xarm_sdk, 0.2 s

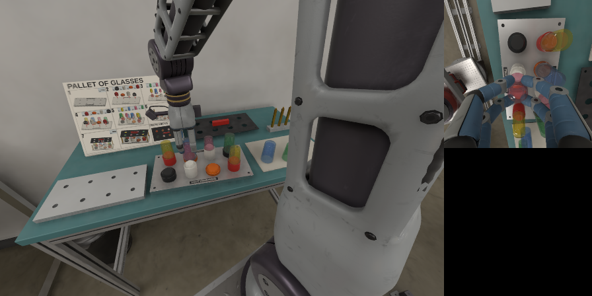R 701 36 143, 0 -1 -100, 95 -32 0, 9, tips 20 -12 145, 18 13 145, -18 11 145, -18 -13 145. Base. Camera 300 147 467, 66 -39 -64, -51 -86 0
arm.set_servo_cartesian([700.8, 36.3, 142.7, 179.8, 0.5, 71.3])
arm.set_gripper_position(63)
arm.move_thumb(19.5, -12.2, 144.8)
arm.move_index(18.4, 13.1, 145.1)
arm.move_middle(-18.4, 11.4, 145.1)
arm.move_ring(-18.4, -12.9, 144.8)
base.move(0.0, 0.0, 0.0)

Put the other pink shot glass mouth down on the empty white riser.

arm.set_servo_cartesian([702.3, 39.0, 124.7, 179.8, 0.0, 71.3])
arm.set_gripper_position(0)
arm.move_thumb(18.4, 3.4, 137.1)
arm.move_index(18.4, -13.9, 131.2)
arm.move_middle(-18.4, -13.4, 131.1)
arm.move_ring(-18.4, 13.1, 130.8)
